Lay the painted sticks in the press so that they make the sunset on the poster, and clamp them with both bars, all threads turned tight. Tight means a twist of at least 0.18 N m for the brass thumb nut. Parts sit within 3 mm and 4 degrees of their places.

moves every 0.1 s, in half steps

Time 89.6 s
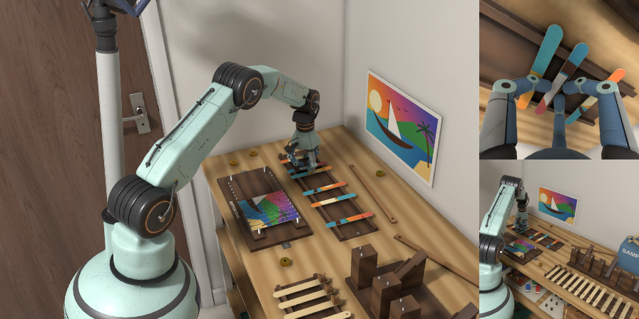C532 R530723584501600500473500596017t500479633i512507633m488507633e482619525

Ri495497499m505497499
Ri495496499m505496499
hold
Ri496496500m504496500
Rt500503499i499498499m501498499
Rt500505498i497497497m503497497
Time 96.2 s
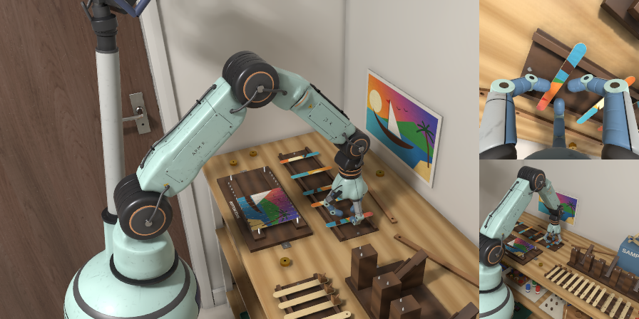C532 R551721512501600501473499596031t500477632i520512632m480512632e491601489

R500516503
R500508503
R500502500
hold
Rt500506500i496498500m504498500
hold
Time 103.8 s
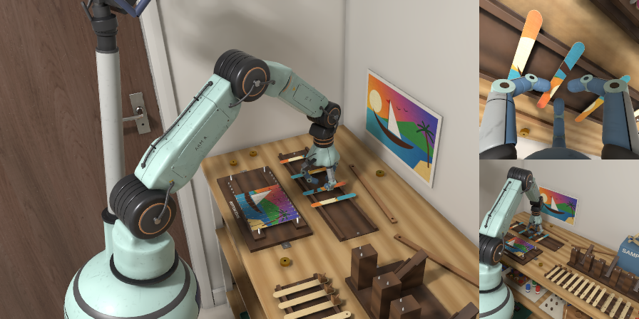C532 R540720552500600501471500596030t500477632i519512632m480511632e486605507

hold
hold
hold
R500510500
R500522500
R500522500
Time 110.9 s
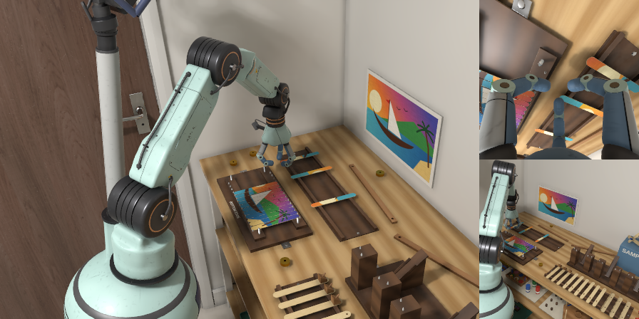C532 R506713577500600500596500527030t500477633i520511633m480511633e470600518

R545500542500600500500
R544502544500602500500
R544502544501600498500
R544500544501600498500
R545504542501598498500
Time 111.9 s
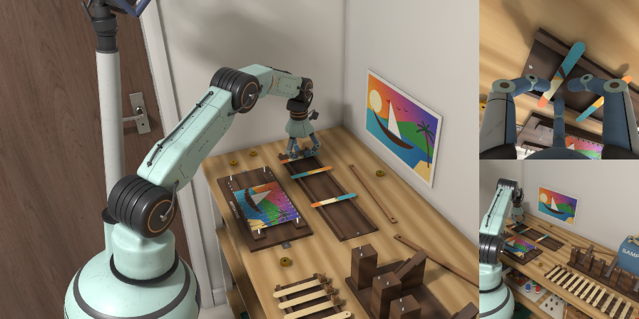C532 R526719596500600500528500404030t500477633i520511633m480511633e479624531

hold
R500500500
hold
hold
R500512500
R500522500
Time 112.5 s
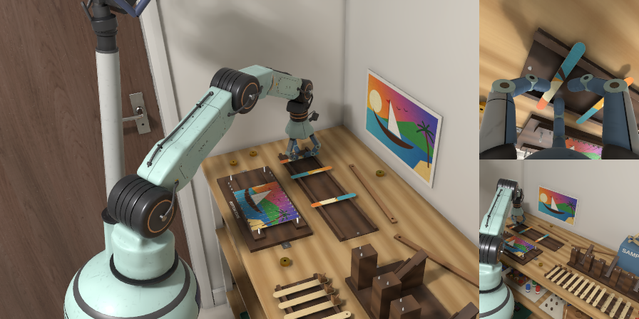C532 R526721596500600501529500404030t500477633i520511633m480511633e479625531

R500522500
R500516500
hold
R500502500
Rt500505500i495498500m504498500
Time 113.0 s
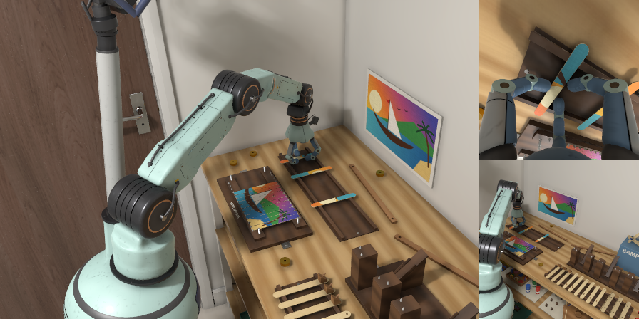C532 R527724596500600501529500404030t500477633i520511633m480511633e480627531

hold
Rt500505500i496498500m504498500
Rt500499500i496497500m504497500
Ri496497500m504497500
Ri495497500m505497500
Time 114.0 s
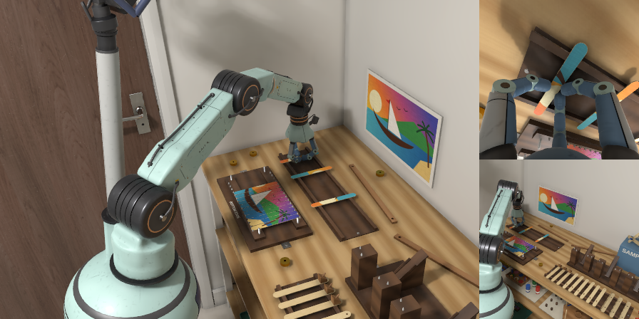C532 R527724596500600501529501404014t500478633i509506633m491507633e480626531

Ri496496500m504496500
Ri496496499m504496499
Rt500504498i499498498m502498498
Rt500507497i496496495m504496495
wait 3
R500486500
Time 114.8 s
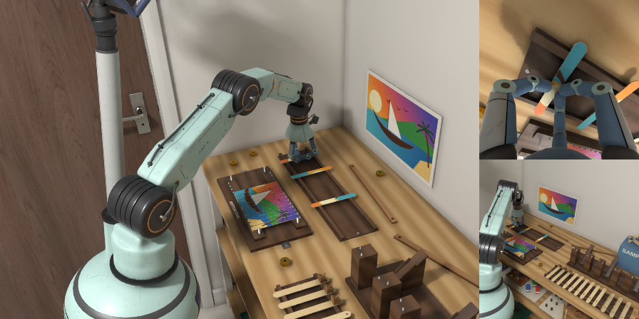C532 R526723596500600501529501404010t500479633i507505632m493505632e480626531

R498466499498496499500
R491442492498480499500
R480434484500458500500
R469456475500432500500
R460484467499412502500
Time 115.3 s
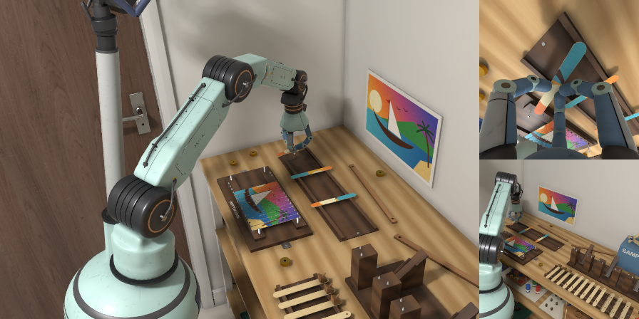C532 R521711592501600501563500423010t500479633i507505632m493505632e476615527

R455498463499404502500
R455500463500402500500
R455500463500404500500
R456498462500402500500
R456498462499404502500
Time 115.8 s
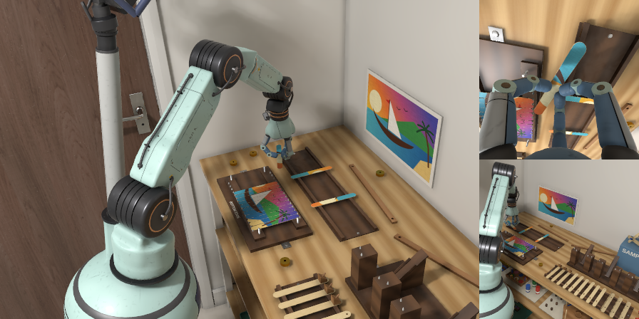C532 R509711582501600501600499504010t500479633i507505632m493505632e471602520

R456500462499402502500
R455500463500402500500
R455500463500402500500
R455500463498402499500
R455500463497402500500
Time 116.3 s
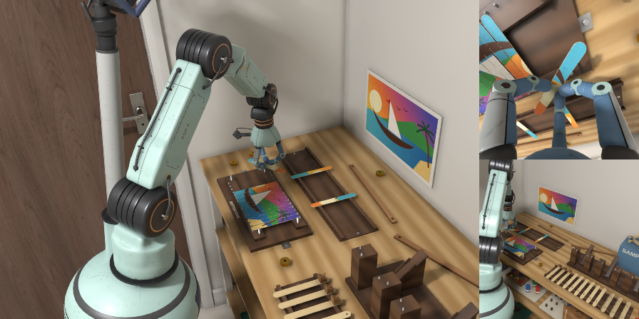C532 R496711571501600501556499583010t500479633i507505632m493505632e465593513

R455500463499404502500
R457500464499404502500
R458508463500406500500
R463522467500414500500
R475534480499446502500
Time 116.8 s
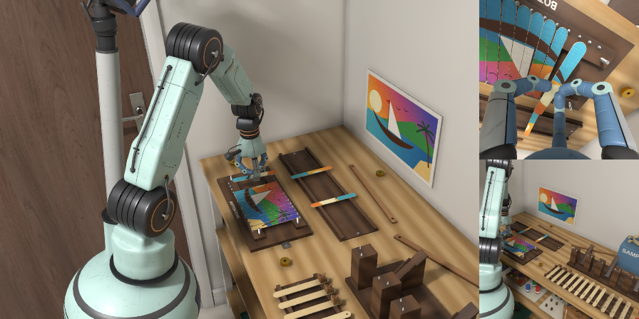C532 R485714562501600501476499597010t500479633i507505632m493505632e461587508

R489540491499478502500
R498526499500494500500
R500508500
hold
hold
hold
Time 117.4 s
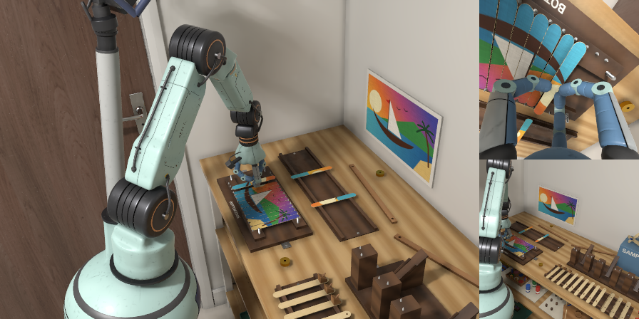C532 R485718562500600501471499596010t500479633i507505632m493505632e462589511

R499504502500502500500
R499508502
R499510502
R500510500t500506497m504496497
R498506499t500504498i499499498m500499498
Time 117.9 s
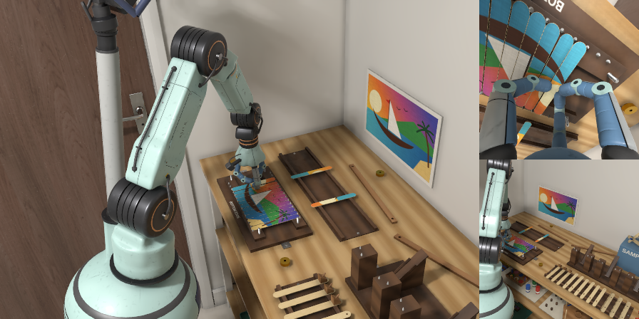C532 R484721562500600501472499596010t500479633i507505632m493505632e463590512

Rt500501499i507503500m493503500
R500500500t500499499i512506500m488506500
Rt500498499i513506501m487506501
Ri510505501
Rt500499500i504502500
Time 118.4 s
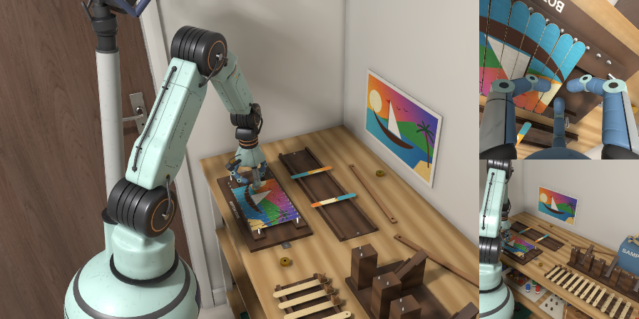C532 R484721562500600501472499596029t500477632i520511633m480511632e463590512

R500498500500502500500i501501500m499501500
R503482500500504500500
R507466498500510500500
R525466489500536500500
R545474480500566500500
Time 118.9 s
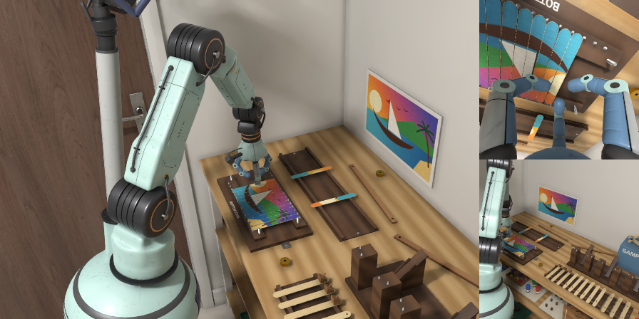C532 R488714560501600501492499600030t500477632i520512632m480512633e462587508

R556486473499584502500
R561496470499590502500
R563500471500592500500
R563500471500592500500
R561500473500590500500
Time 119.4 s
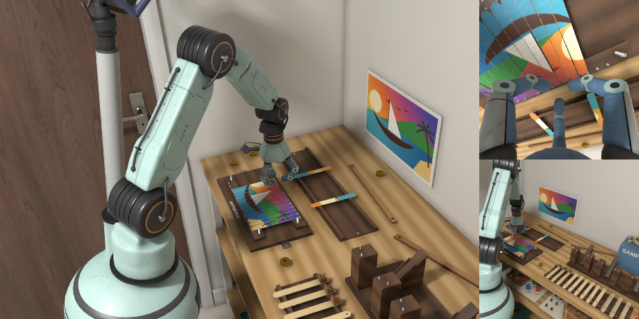C532 R505713552500600501570499571030t500477633i520512632m480512633e468588504

R563502471498592499500
R563500471498592499500
R563500471500592500500
R561500470500592500500
R560500471500590500500
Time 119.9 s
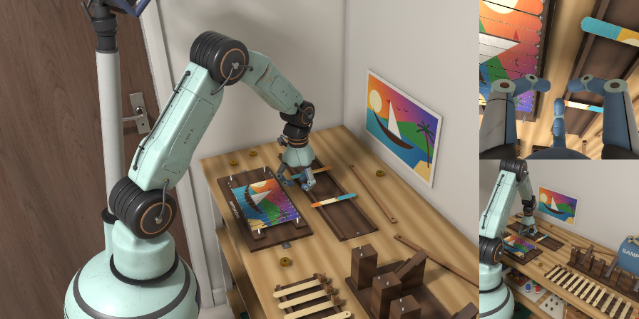C532 R522713544500600501600500492030t500477633i520512632m480512633e475591501

R561500473498592499500
R561500473498592499500
R563502471500592500500
R560502471500590500500
R558506473500588500500
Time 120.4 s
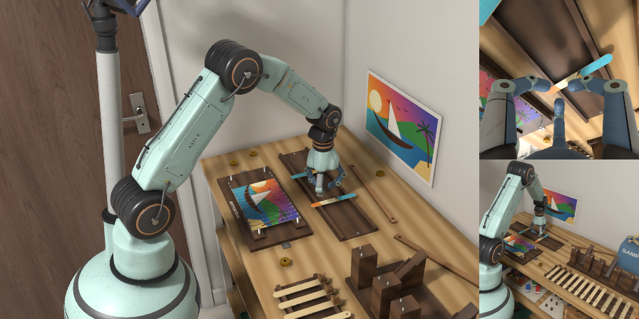C532 R539714536500600501558501418030t500477633i520512632m480512633e482596498

R554512475500582500500
R534526484498552499500
R516534493498524499500
R504524498498508499500
hold
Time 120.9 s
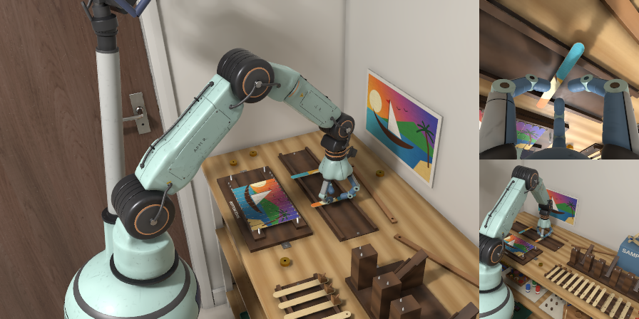C532 R545719533500600500527500404030t500477633i520512632m480512633e488602498

hold
hold
hold
R500510500
R498520499
R498522499
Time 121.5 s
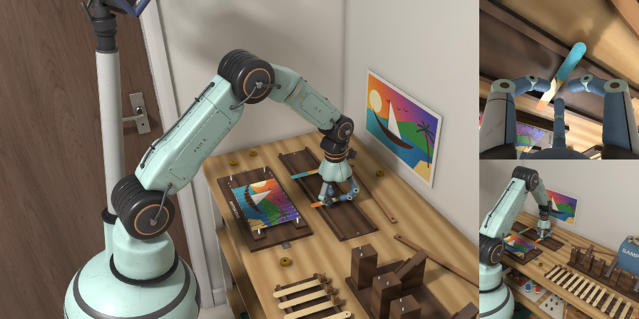C532 R545722533500600500527500404030t500477633i520512632m480512633e488603499

R500516500
R500510500501500498500
hold
hold
Rt500505500i496497500m504497500
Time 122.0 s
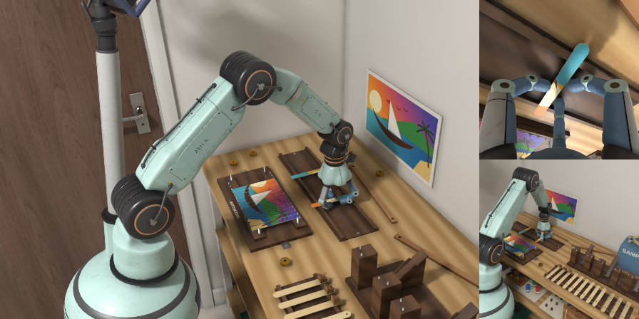C532 R545724533501600501528500404030t500477633i520512632m480512633e489604499

hold
Rt500505500m504497500
Rt500499500i496497500m504497500
R500500500i496497500m505497500
Ri496497500
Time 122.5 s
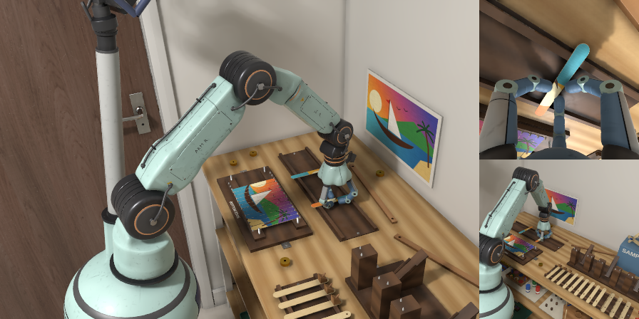C532 R545724533501600501528500404021t500479633i515509633m485509633e489604499

Ri495497500m505497500
Ri495497500m505497500
Ri495497499m505497499
Ri495496499m505496499
Ri495496499m505496499
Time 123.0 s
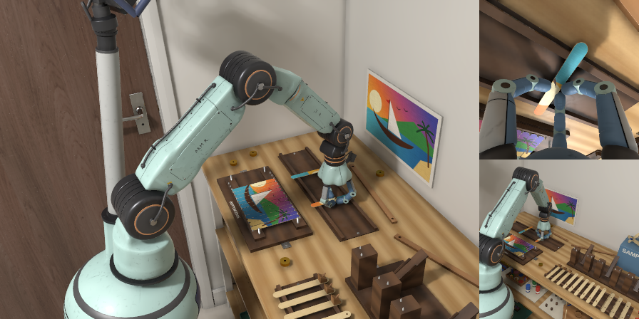C532 R545724533501600501528500404014t500478633i509507633m491507633e489604499

hold
Ri496496499m504496499
Rt500504498i499498498m501498498
Rt500506497i496497496m504496496
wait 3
R500486500
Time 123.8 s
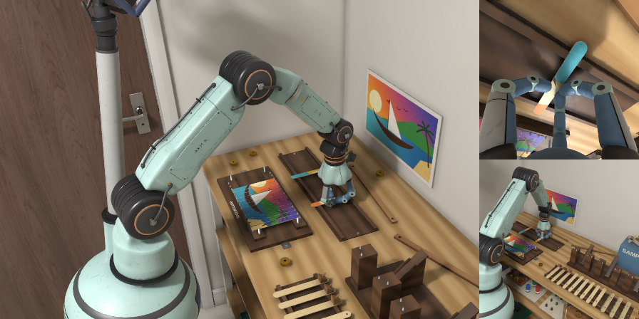C532 R545723533501600501527500404010t500479632i507505633m493505633e489603499

R497464500500498500500
R486442507500480500500
R472436516499458502500
R453456526500432500500
R441486531500412500500
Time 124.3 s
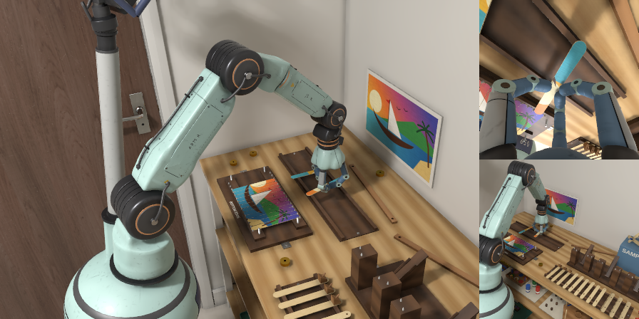C532 R539711536501600501555500417010t500479633i507505633m494505633e482595498

R435498535500404500500
R434500536500402500500
R435500535500402500500
R435500535499402502500
R435500535499402502500
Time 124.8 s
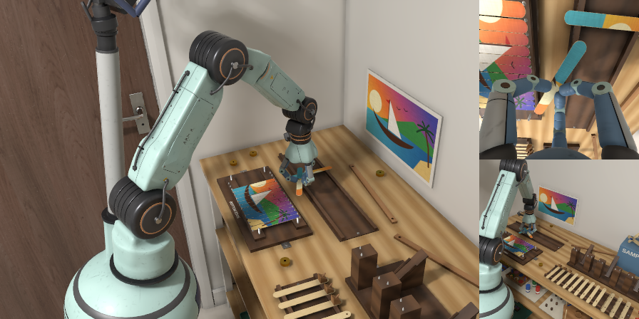C532 R521711546501600500600499494010t500479633i507505633m494505633e474591501

R435500535500404500500
R435500535500404500500
R434500534499402502500
R435500532500402503500
R435500535502402501500
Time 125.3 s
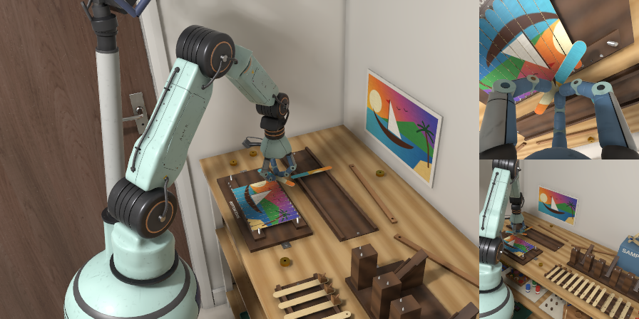C532 R503711555501600500564499577010t500479633i507505633m494505633e467588504

R435500535500402500500
R435502535500402500500
R436510533499408502500
R442520530499416502500
R464534519500444500500
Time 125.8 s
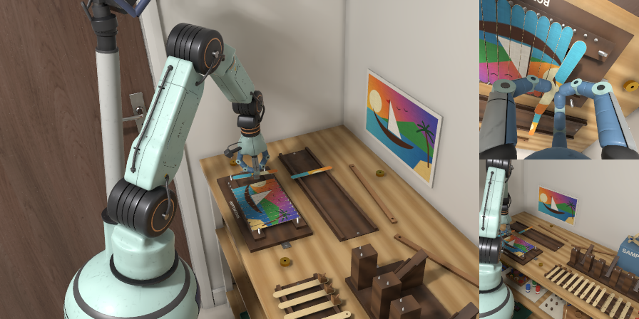C532 R485713565501600500481500598010t500479633i507505633m494505633e461588510

R486540507502478501500
R499526502502494501500
R500508500
hold
hold
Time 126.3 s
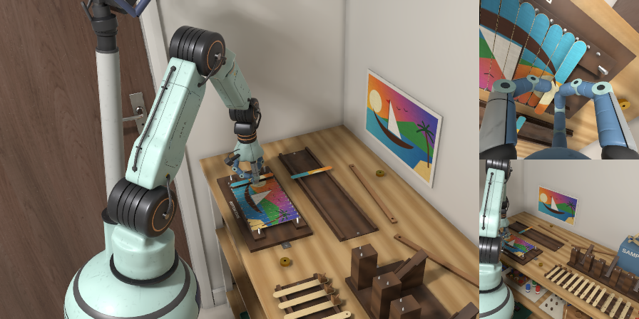C532 R484719566501600500471500596010t500479633i507505633m494505633e462590513

hold
R499504502500504500500
R497508503500506500500
R499510502
R500508500t500505498
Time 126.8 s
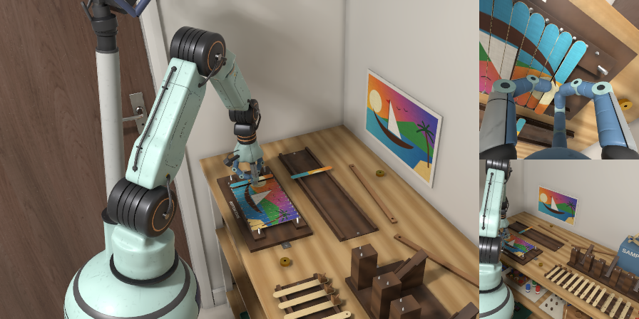C532 R483720566501600500473500596010t500479633i507505633m494505633e462591514

R500506500t500504498i500499498m500499498
R500504500t500501499i507503499m492503499
Rt500499499i512506500m487506500
Rt500498500i513506501m487506501
Ri509505501m490505501
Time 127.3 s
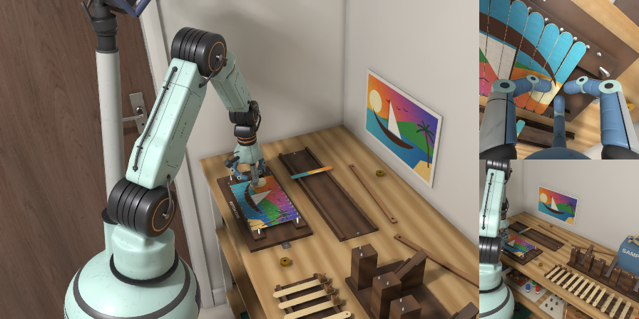C532 R483721566501600500473500596024t500478632i516509632m484510632e462592515

Ri504502501m496502501
R500496500i501501500m499500500
R502482501
R509470502
R533466507
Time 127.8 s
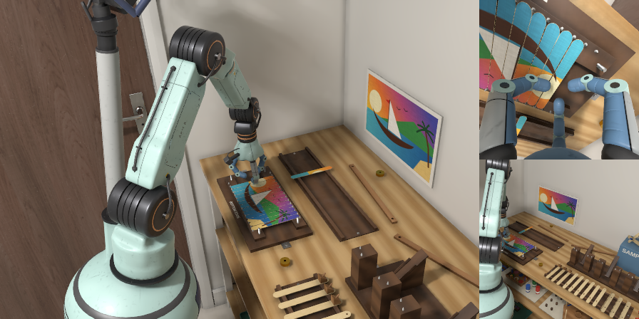C532 R484718566501600500473500596031t500477633i520512632m480512633e462590513

R562472512
R583484516
R591496518500498500500
R593502519
R593502519
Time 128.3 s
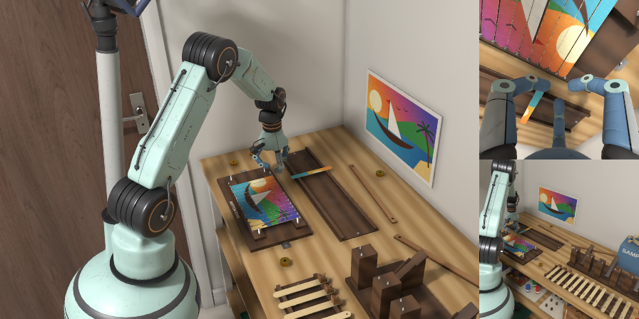C532 R506713570500600500473500596031t500477633i520512632m480511632e470596514

R593500519
R591502518501498498500
R588508518
R578516515
R549526509
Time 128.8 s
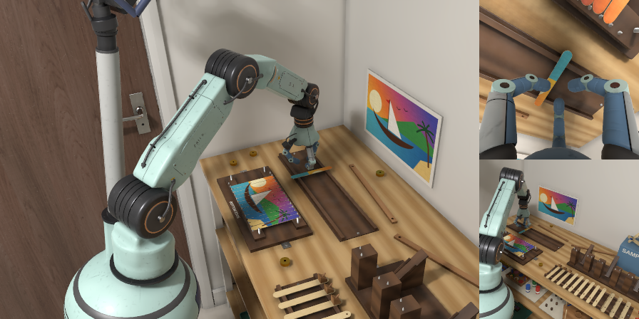C532 R530715575500600500472500596031t500477633i520512632m480511632e481609518

R520532504
R504522501
hold
hold
hold
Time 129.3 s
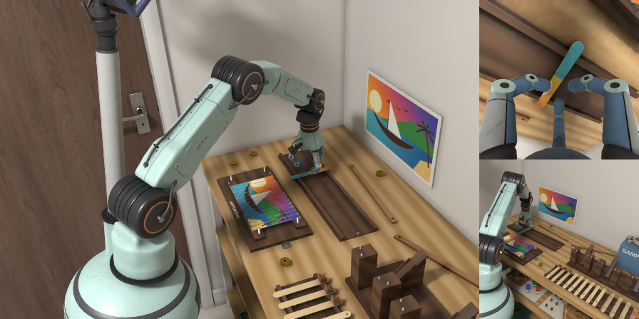C532 R533719576501600501472500596031t500477633i520512632m480511632e483613519

hold
R501512498
R501522498
R501522498
R501514498
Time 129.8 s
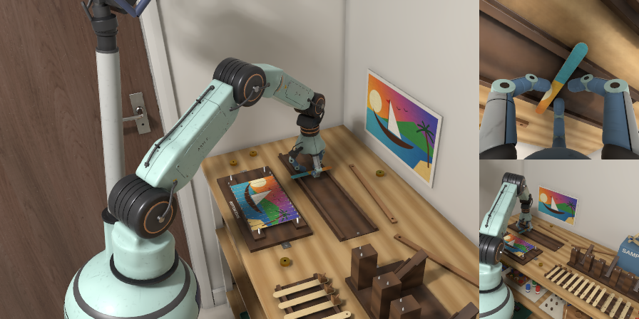C532 R533723575501600501472500596031t500477633i520512632m480511632e483615520

R501508498
hold
hold
Rt500506500i496498500m504498500
hold
Ri496497500m504498500
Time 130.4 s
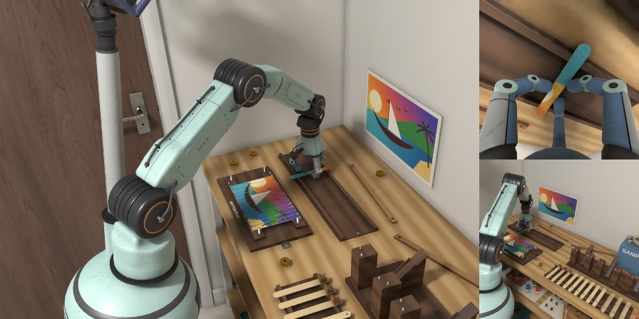C532 R533724575501600501472500596025t500481633i518511633m482510633e484615520

Rt500499500i496497500m504497500
Ri496497500m504497500
Ri496497500m504497500
Ri496497500m504497500
Ri496497500m505497500
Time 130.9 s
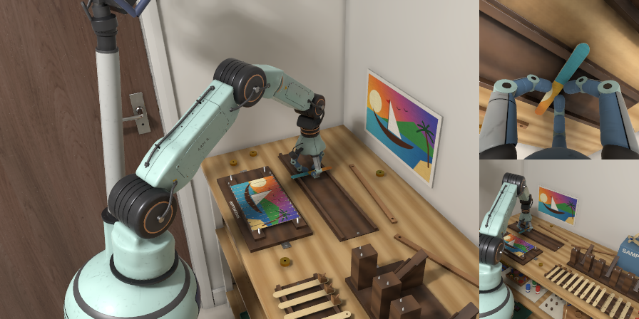C532 R533724575501600501472500596019t500479633i513508633m487508633e484615520

Ri495497499
Ri495496499m505496499
Rm505496499
Ri496496500
Ri496496500m504496500
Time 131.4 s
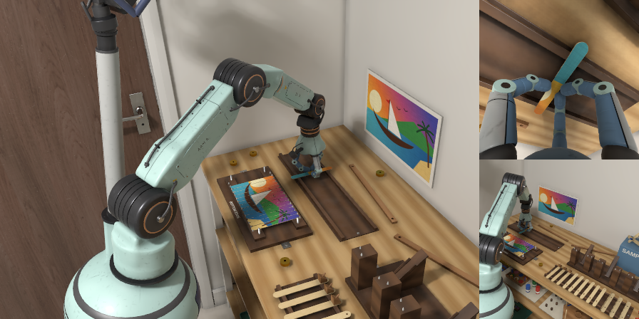C532 R533723575501600501472500596012t500478634i508506633m492506633e483615520

Ri496496500m504496500
Rt500504498i499498498m501498498
Rt500506497i497497496m504496496
Rt500506497i496496495m504496495
Ri496496496
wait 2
R500488500
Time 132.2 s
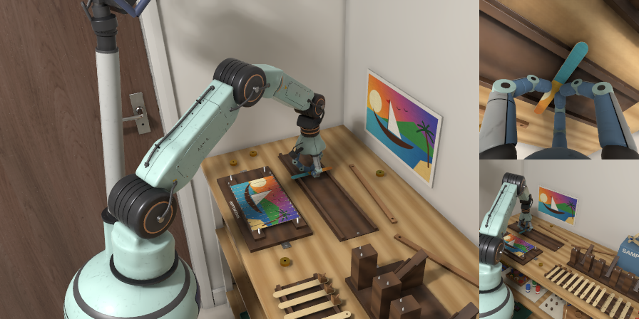C532 R533723575501600501472500596010t500479633i507506633m493506633e483615520

R496470499
R476452498500498500500
R450448495
R425466493
R410488490
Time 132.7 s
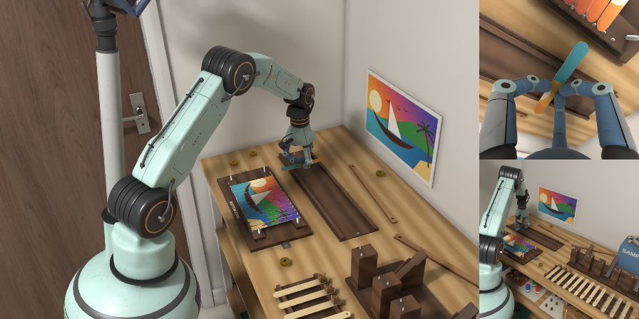C532 R523713574501600501471500596010t500479633i507505633m493505633e477604517

R402498490
R402500490
R402500490
R400500490
R404504488
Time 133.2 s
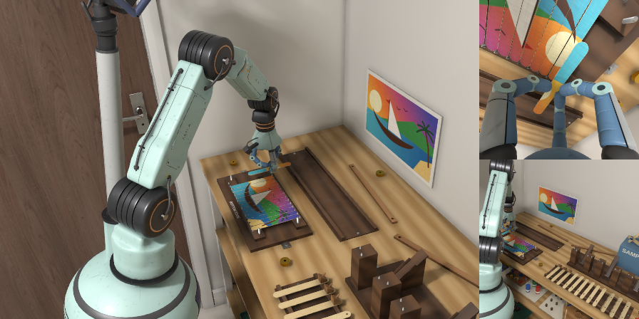C532 R496713572501600501471500596010t500479633i507505633m493505633e465593514

R412510490
R444522496
R474530497
R491522498
hold
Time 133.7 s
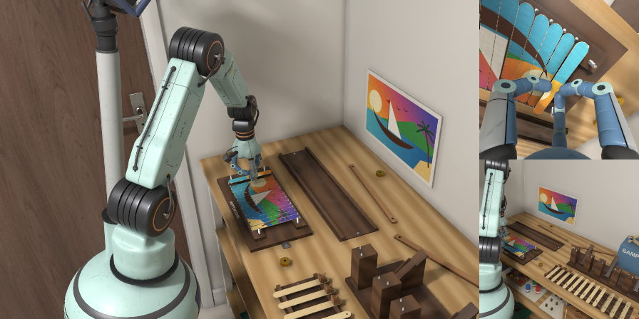C532 R482719570501600501471500596010t500479633i507505633m493505632e461592515

R500500500
hold
hold
R502504501
R500508503500498500500
R500510503
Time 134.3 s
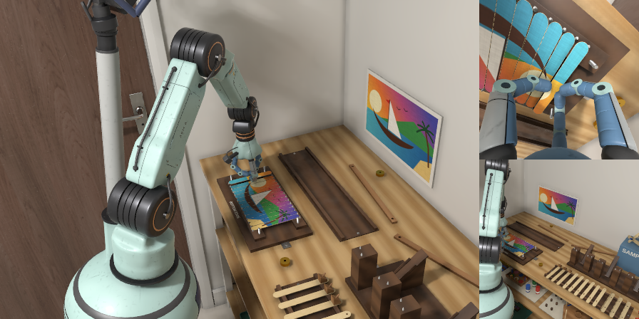C532 R482720570501600501470500595010t500479633i507505633m493505632e461592516

R500508500
R500506500t500504498i500499498m500499498
R500504500t500501499i507503500m493503500
Rt500499499i512506500m488506500
Rt500498500i513506501m487506501
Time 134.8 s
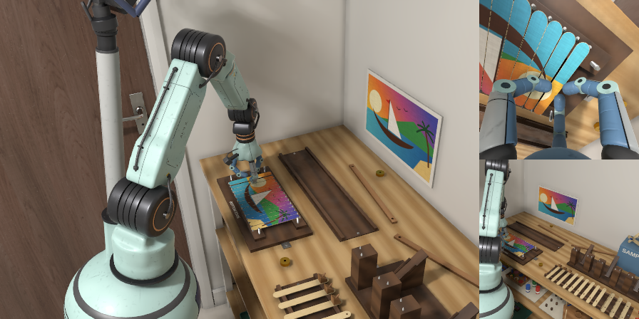C532 R482721570501600501470500595020t500479632i514509632m486509632e462593517

Rt500498500m490505501
Ri504502500m496502500
R500498500t500497500i503501500m497502500
R501482498i502501500m498501500
R508466496500504500500
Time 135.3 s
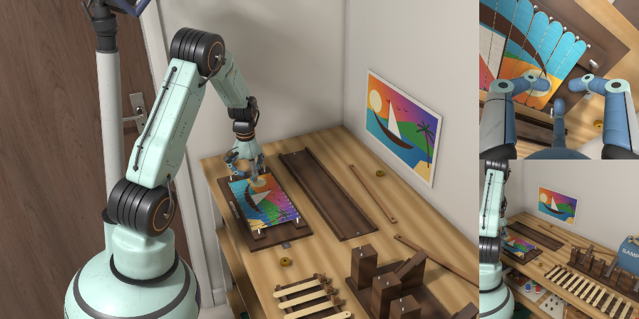C532 R482719570501600501470500595033t500475633i521512632m479512633e461592516

R533460491500518500500
R564466485499532502500
R585480479499542502500
R594494476500548500500
R597500476500550500500
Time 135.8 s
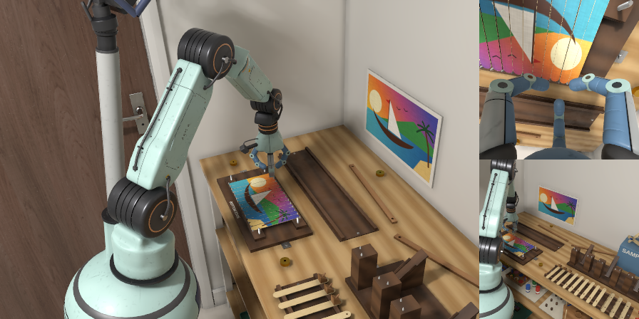C532 R503712565500600500506500600035t500475633i522513633m478513633e467591511

R596502475500550500500
R596502475500548500500
R597500473498548499500
R598500475498550499500
R597502476501550498500
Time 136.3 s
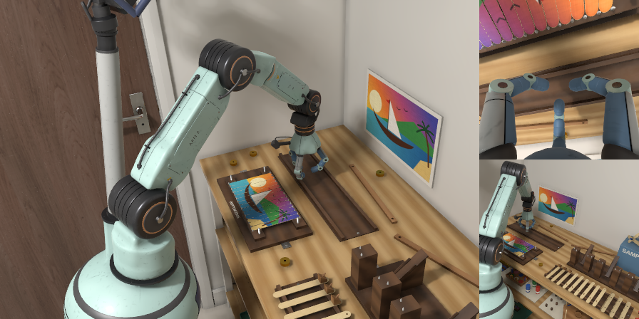C532 R529712558499600500551500586035t500475633i522513633m478513633e478599509

R597502476501550498500
R596500475498548499500
R597500473498550499500
R596500475501548498500
R596502475501548498500
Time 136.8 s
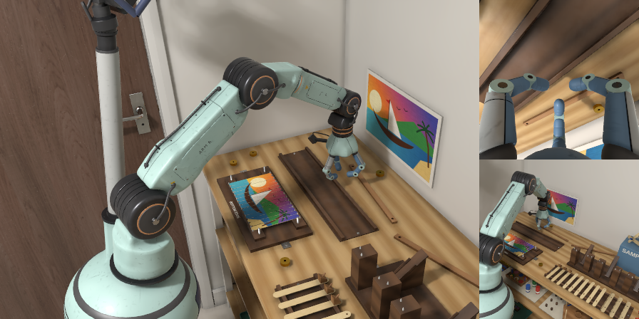C532 R556712551500600501584500554035t500475633i522513633m478513633e490610507

R597502476498550499500
R592506477498548499500
R582512479501542498500
R557524484501528498500
R529532493500512497500
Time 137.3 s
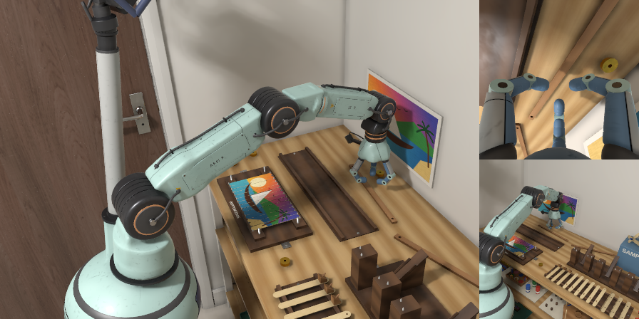C532 R576716545500600501598500521035t500475633i522513633m478513633e502630505

R508520499500504497500
R502506501
R500500500500500500500
hold
hold
hold
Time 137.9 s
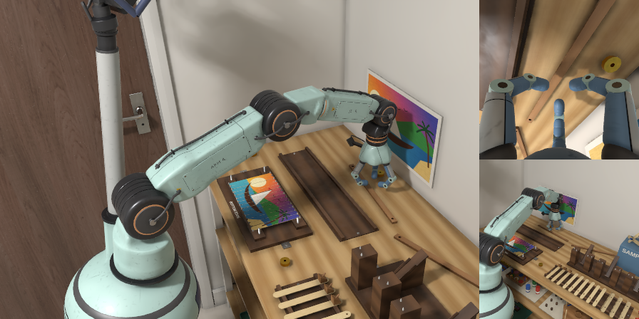C532 R577718545500600501598500520035t500475633i522513633m478513633e503632506

R500512500
R500526500
R501534498
R501534498
R500526500
